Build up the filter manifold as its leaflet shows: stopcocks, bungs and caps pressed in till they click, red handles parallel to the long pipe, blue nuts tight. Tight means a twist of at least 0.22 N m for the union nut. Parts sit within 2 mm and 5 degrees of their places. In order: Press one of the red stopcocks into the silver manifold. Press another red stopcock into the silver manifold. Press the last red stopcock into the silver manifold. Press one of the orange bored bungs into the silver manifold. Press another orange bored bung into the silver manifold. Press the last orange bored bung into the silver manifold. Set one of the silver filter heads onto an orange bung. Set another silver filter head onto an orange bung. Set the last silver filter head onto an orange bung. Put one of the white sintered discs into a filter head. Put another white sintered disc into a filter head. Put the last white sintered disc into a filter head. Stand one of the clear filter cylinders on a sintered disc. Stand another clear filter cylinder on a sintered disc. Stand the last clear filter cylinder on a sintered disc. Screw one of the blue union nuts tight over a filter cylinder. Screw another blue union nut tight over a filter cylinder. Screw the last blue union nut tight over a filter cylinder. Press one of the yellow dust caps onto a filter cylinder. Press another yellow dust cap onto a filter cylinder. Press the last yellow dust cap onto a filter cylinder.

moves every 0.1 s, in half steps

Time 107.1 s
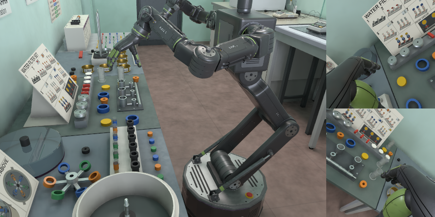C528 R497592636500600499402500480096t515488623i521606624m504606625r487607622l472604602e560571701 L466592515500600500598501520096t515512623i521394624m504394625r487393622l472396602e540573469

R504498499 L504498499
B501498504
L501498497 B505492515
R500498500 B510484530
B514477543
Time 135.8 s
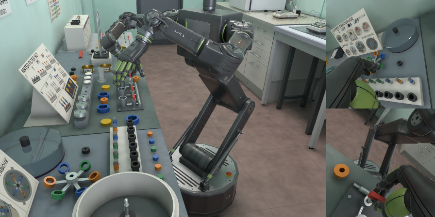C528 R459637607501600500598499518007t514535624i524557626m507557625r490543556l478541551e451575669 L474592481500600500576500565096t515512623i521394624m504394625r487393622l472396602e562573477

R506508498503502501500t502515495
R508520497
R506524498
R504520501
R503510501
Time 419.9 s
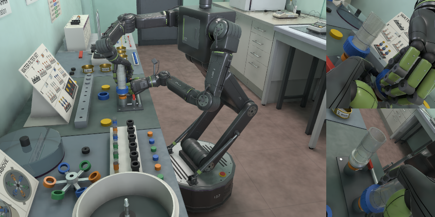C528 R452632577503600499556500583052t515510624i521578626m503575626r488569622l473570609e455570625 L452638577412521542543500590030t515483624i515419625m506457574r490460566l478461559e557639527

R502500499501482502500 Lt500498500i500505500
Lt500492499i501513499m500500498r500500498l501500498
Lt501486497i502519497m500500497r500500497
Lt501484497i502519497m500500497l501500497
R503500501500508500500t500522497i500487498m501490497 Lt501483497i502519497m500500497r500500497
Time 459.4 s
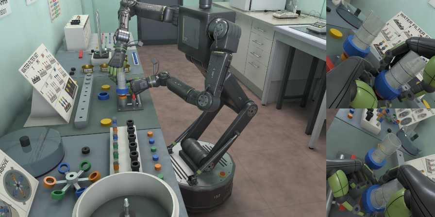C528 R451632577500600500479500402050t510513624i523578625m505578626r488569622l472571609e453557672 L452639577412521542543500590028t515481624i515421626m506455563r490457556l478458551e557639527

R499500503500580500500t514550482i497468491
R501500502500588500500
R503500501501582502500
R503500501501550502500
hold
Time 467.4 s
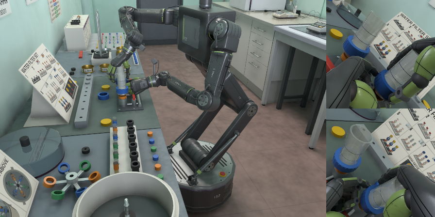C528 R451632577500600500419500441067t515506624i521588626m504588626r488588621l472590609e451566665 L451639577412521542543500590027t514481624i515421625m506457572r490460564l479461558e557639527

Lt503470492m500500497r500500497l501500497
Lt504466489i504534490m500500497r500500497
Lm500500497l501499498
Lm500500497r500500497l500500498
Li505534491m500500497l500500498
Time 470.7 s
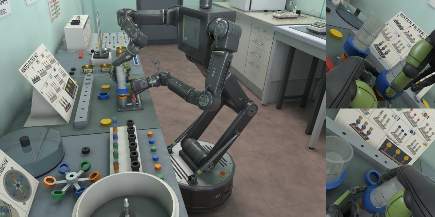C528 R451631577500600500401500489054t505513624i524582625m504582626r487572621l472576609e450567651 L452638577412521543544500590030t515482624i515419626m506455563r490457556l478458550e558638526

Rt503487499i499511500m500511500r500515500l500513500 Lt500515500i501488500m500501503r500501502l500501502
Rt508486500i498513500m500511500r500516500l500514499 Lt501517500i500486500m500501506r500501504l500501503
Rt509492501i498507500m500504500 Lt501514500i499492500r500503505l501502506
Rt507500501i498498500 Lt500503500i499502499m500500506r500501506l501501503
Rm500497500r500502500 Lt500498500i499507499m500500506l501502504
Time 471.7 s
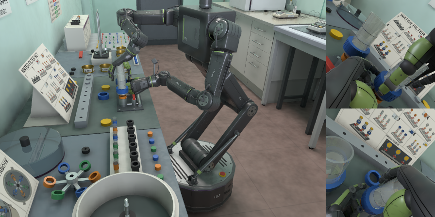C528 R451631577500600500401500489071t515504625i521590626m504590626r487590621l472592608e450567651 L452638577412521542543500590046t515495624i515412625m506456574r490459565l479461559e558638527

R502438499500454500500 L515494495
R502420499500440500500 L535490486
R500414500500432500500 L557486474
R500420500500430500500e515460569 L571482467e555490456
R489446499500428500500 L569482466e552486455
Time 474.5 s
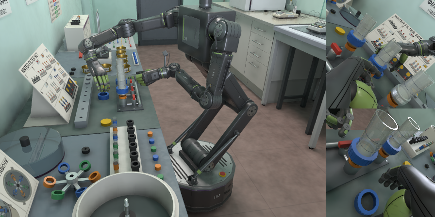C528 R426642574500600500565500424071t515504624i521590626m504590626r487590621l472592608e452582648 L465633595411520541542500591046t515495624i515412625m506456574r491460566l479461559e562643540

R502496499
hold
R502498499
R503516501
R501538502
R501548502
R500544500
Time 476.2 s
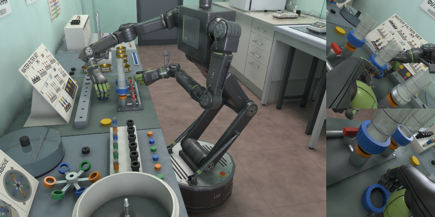C528 R426653574500600500565500424057t515511624i521582625m504582625r487582621l472583609e453588646 L465633595411520541542500591046t515495624i515412625m506456574r491460566l479461559e562643540

Rt500499500i500500501m500495500r500495500l500496500
Rm500495500r500495500l500496500
Rt500507500i500496500m500499500
Rt501517499i499492499m500499500
R502496499t501525497i499488499m500497499
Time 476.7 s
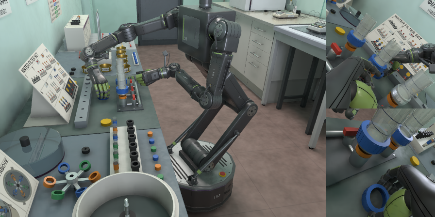C528 R426653574500600500565500424054t515512624i521581626m504580626r487576621l472578609e453588646 L465633595411520541542500591046t515495624i515412625m506456574r491460566l479461559e562643540

R502478499i499489499m500495499
R502454499t501522496i500486498m500492498r500498500l500499500
R502430499i500485498m501491498e490462514
R504412499e487452513
R504400499l500499500
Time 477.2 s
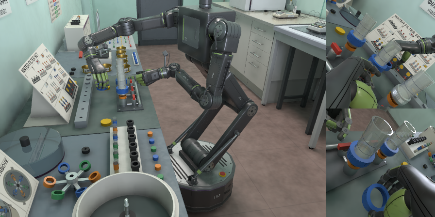C528 R426636574500600500565500424052t515514624i522581626m504581625r487574621l472577609e451580649 L465633595411520541542500591046t515495624i515412625m506456574r491460566l479461559e562644540

R504398499
R506400506500494500500
R513404513500484500500
R523420530500466500500e498460505
R535440547499448498500e498470507
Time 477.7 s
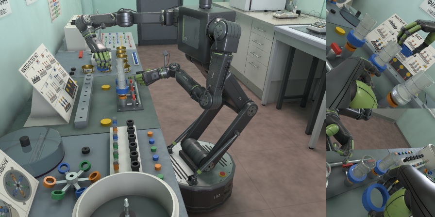C528 R429612579499600500579500438052t515514624i522581626m504581625r487574621l472576609e450568652 L465633595411520541542500591046t515495624i515412625m506456574r491460566l479461559e562644540

R540458556501438497500e503478508
R541470558502434499500
R543474557502434499500
R543474557502434499500
R543476557500434500500e500474517
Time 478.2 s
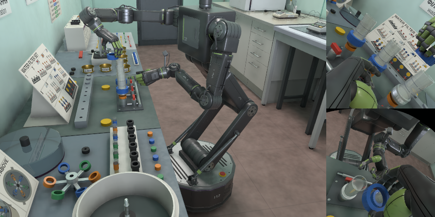C528 R440604595499600500600500496052t515514624i522581626m504581625r487574621l472576609e450564656 L465633595411520541542500591046t515495624i515412625m506456574r491460566l479461559e562644540

R540478554500438500500e503454522 Le497498499
R531490540502454499500e506456519
R522506526503470497500e505474509 L502500499499500498500
R513506513501484497500
hold
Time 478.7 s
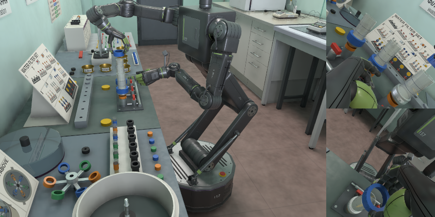C528 R446603604500600500596500527052t515514624i522581626m504581625r487574621l472576609e451556661 L465633595411521541542500591046t515495624i515412625m506456574r491460566l479461559e562644540

hold
hold
hold
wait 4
R501512504490500497500t503521496i498486498 L487504506
R501526510479500494500 L471510514
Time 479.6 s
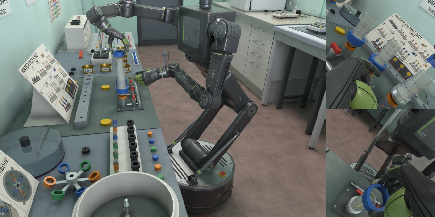C528 R446604604501600497596499527052t515514624i522581626m504581625r487574621l472576609e451557662 L464634595411521541542500591046t515495624i515412625m506456574r491460566l479461559e561644541

R500530513474500492500 L459512523
R499528511472500493500 L455512524500502500500
R500524506475500494500 L455510522e463490521
R501520502482500496500t500522496 L456508519e462488524
R503512497490500497500 L463506517e467490522
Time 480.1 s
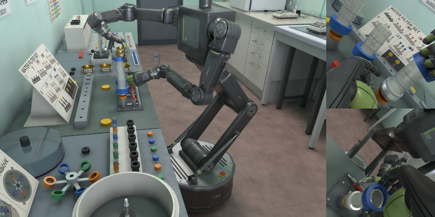C528 R445612606508596474596499527052t517514624i521581625m504580625r487574621l472576609e453564672 L451638602411521541542500591046t515495624i515412625m506456574r491460566l479461559e552642548

R504504494 L471506514e466488512
R507500489 L486502507e476490504
R506498487505500502500 L496498501e490496501
R505498490516500505500
R504498492526500508500
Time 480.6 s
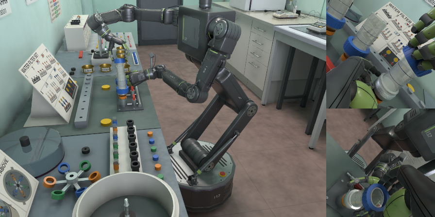C528 R446613604507597478596499527052t516514624i521582625m504580625r487574621l472576609e452564669 L447639604411521541542500591046t515495624i515412625m506456574r491460566l479461559e547640549

R504500494526500508500t500521496i500486498
R505500496523500507500
R504504499519500506500e498486475
R502506499515500506500
R503504501
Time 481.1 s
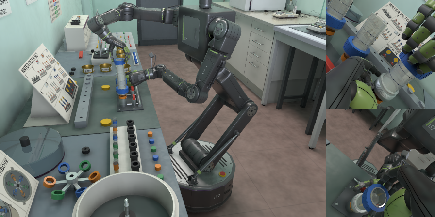C528 R446615604501600498596500527052t515513624i522581625m504580625r487574621l472576609e451561661 L447639604411521541542500591046t515495624i515412625m506456574r491460566l479461559e547640549

R503506501
hold
hold
hold
R502520499 Lt500495500i500506500
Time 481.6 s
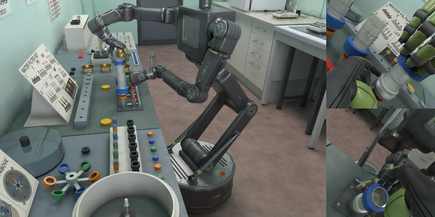C528 R446616604501600499596500527052t515513624i522581625m504580625r487574621l472576609e451562661 L447639604411521541542500591046t515495624i515412625m506456574r491460566l479461559e547640549

R500544500502500499500t501520498i499487499
R500556500t501519498i499488499m500493499 Lt500495500i500506500e494498496
R500554500500496500500 Lt500495500i500505500
R502538499498476501500 Lt500496500i500505500e492496494
R504520499500454500500t501518498 Lt500496500i500505500
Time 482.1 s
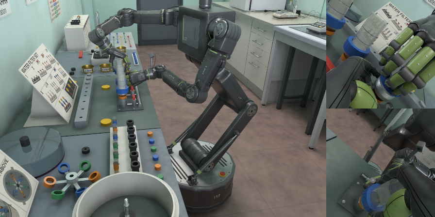C528 R445629604501600499594499535053t515513624i521581626m504580625r487574621l472576609e450568659 L446639604411521541542500591034t515487624i515421625m506456574r491460566l479461559e546640548

R504510499501440502500e498492463 Lt500496500i500501500e492496494
R504506499501434502500e500476462 Lt500496500i500499500
R502508499501430502500e500476464 Lt500500501i500501500e490496497
R500508500500434500500e502474468 Lt501494499i501508499m500500499r500499499
R500508500500448500500e502476474 Lt501488498i501515498m500500497r500500497l500500498
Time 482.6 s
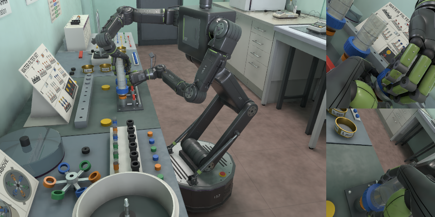C528 R446631604501600500561499579053t515513625i521581625m503580625r487574621l472576609e450563650 L447639604411521541542500591031t515485625i515421625m506456574r491460566l479461559e544639547

R502502499501462502500e502482487 Lt501483497i502519497l501500497
R502502499501480502500 Lm500500497r500500497
Lt501483497i502518497m500500497r500500497l501499497
Rt498517497 Lm500500497
Lm500500497r499500497l500500498
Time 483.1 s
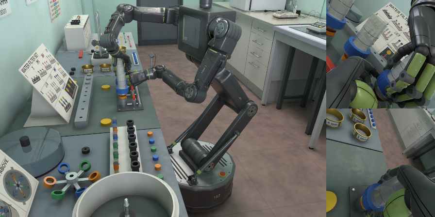C528 R446632604501600500541500591052t516513625i521581626m503580625r487574621l472576609e451561648 L447639603411521541542500591028t515483624i515423625m506456569r491460561l479460555e544639547

R500502500500506500500t498521496i500486498m502492498 Lm500500497r499500497l500500498
R500502500500544500500t499531493i499481497m502489497
R500502500499584503500t500532492i499480497e498514524 Lm500500497r500499498l500499498
R501502502499602503500m501487497
R503502501500608500500t504531493e499514553
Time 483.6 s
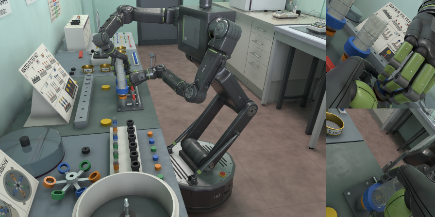C528 R446632604500600500581500558052t512515624i522582626m504581625r487574621l472576609e450563653 L447639603411521541542500591028t515483624i515423625m506456565r490459558l479460552e544639547

R502502499499608498500 Lm500499498r500499499l500499499e498500501
R500502500498608501500e508506578
R501502502498608501500
R500502500498608501500t505531492e518500589 Lr500499499
R500502500499608498500 Le499500503
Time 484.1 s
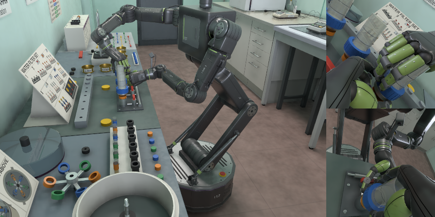C528 R446632604499600500593501464052t514515624i522581626m504581625r487574621l472576609e453564674 L447639603411521541542500591029t515483624i515423625m506455563r490458557l478459551e544638547

R500502500497610499500e534490594
R501502502498608501500 Le498504501
R501502502500606500500
R500502500497590499500
R502502499498572501500
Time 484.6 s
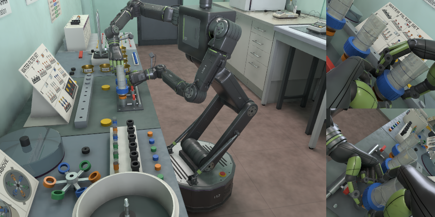C528 R446632605500600500524501403052t516515624i522582626m504581625r487574621l472576609e461559694 L447639603411521541542500591029t514482624i514423625m506455563r490458556l478459551e544639547

R502502499500564500500e514468516
R502502499497560499500
R502502499497556499500e508492512
R502502499500554500500e506520513
R502502499500554500500e504538511
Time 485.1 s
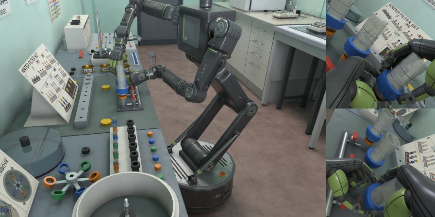C528 R446632605500600501471501404052t516515624i522582626m504581625r487574621l472576609e464555697 L447639604411521542542500591029t514482624i515423625m506455563r490458556l478459551e544639547

R502502499500560500500e501550508
R500502500498574501500
R500500500498586501500t501532492i498479496
R499502498498596501500 L500498500
R499502496498604501500
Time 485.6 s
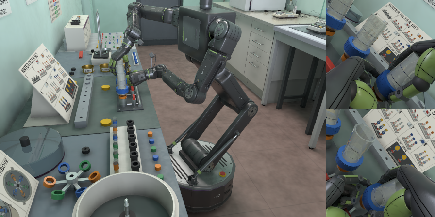C528 R446632604501600501415501447052t515514624i522581625m504580625r487574621l472576609e460564692 L447639604411521541542500591028t514482624i515423625m506455563r490458556l478459551e544640547

R499500498498606501500
R499500498499608503500
R499500498501610502500e469518390
R499500498501608502500e476488394
R499500498501606502500e486456399 Le501492502
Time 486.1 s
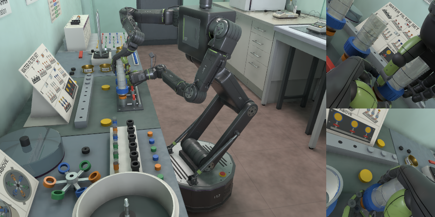C528 R446632604501600499410501543052t513514624i521581625m504581625r487574621l472576609e451567665 L447639603411521541542500591029t514482624i514423625m506455563r490458556l478459551e544638547

R500500500501602502500t505532493i499480497e496444408
R500498500501568502500e501462442
R500498500501528502500
hold
hold
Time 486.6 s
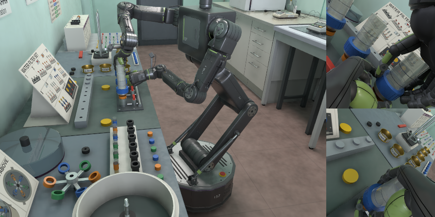C528 R446632604500600500441500581052t513514624i522581625m504580625r487574621l472576609e451559653 L447639603411521541542500591029t515482624i514423625m506455563r490458556l478459551e544639547

Rt505527495i498484498m500490498
Rt502510499i499494499m500496499
Rt500499500i500501500m500501500r500501500l500501500
Rt500497500i501503500m501503500r500503500l500503500
Rt500496500i500505500m501505500r500506500l500506500
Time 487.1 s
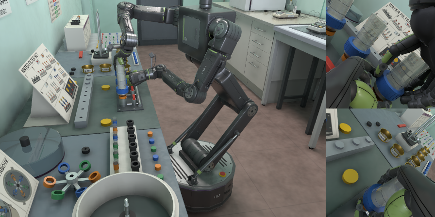C528 R446632604500600500441500581055t513512624i522582625m503582625r487574621l472576609e451559653 L447639603411521542542500591029t515483624i514423625m506455563r490458556l478459551e544639547

Rt501490500i500509500m501509500r500513500l501510500
Rt501493500i499505500m500507500
Rt501496500i499501500m500502500
Rt501501500
Rl500502500
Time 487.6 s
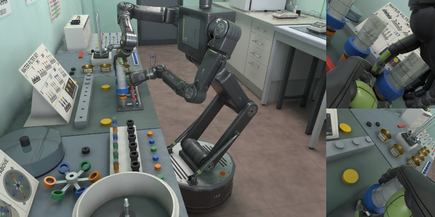C528 R446633604500600500441500581069t515504624i521588626m504589625r487588621l473587609e451559653 L447639603411521541542500591029t515483624i514423625m506455563r490458556l478459551e544639547

R502498499500496500500e501482497
R502498499500460500500l499502499e504464511
R502498499500418500500
R503498503502400499500
R503498503500396500500
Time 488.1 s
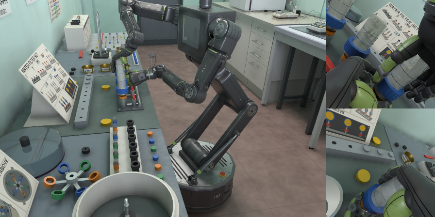C528 R446633604501600500405500533068t515505624i521588626m504588625r487588621l473586610e452553661 L447639603411521541542500591029t515482624i514423625m506455563r490458556l478459551e544639547

R503498501500396500500
R503498501500396500500
R502498499500394500500
R503498501501396502500
R501498502500404500500e537492572
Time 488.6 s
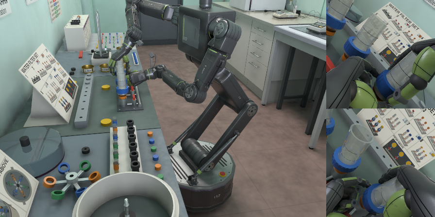C528 R446633605500600501421501438068t515505624i521588626m504588625r487588621l473586610e459553688 L447639604411521541542500591029t514482624i514423625m506455563r490458556l478459551e544639547

R500498500499414498500
R499498498497426499500e517470519
R500498500498442501500
R500498500498456501500
R500498500500462500500e500470483
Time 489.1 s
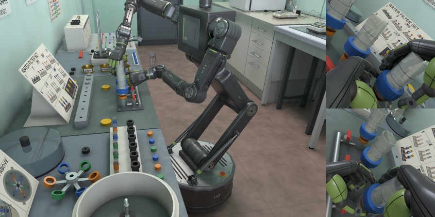C528 R446632605501600500469500405068t515505624i521588626m504588625r487588621l473586610e464545692 L447639603411521541542500591029t514483624i515423625m506455563r490458556l478459551e544638547

R498498501501462502500e499498496
R499498498501460502500e498530511
R502498499500454500500e496564525
R503498501500446500500
R501498502500442500500
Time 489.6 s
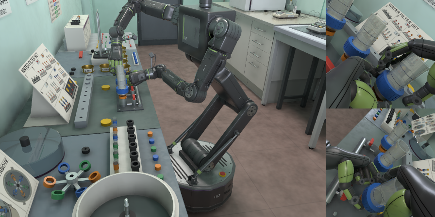C528 R445632605500600500512500401068t515505624i521588626m504588625r487588621l473586610e462553694 L447639604411521541542500591029t514482624i515423625m506455563r490458556l478459551e544638547

R504498499500432500500
R504498499501416502500
R502498499501404502500
R501498497500398500500e464520421
R501498497500394500500
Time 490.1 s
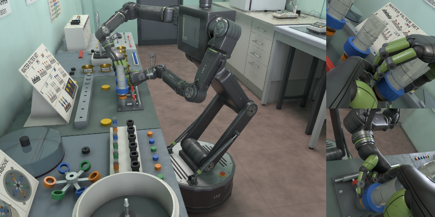C528 R446632604500600500577500436068t515505624i521588626m504588625r487588621l473586610e455562681 L447639604411521541542500591029t514483624i515423625m506455563r490458556l478459551e544638547

R501498497501394502500e471506404
R502498499503396501500
R502498499503394501500e485498408
R502498499503394501500
R502498499501394504500e496490427
